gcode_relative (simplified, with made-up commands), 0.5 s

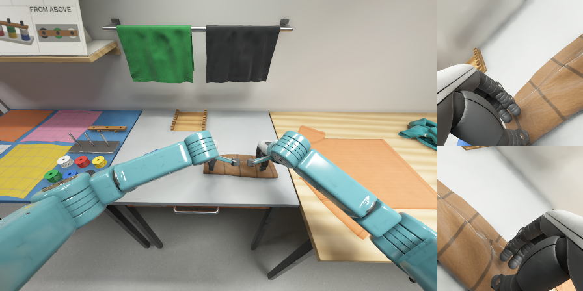R 563 -151 812, 3 0 -100, 100 -1 3, 20, tips 15 29 124, 21 64 125, 4 64 125. L 565 25 813, 2 0 -100, -100 1 -2, 21, tips 15 -29 125, 21 -65 125, 4 -65 125. Base. Head 0 45. Camera 180 0 1290, 71 0 -71, 0 -100 0

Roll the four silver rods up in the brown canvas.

T1 G91 G1 X-9.0 Y-0.2 Z-0.6 A0.0 B0.0 C0.0 S20.3
T2 G91 G1 X-9.3 Y-0.1 Z-1.2
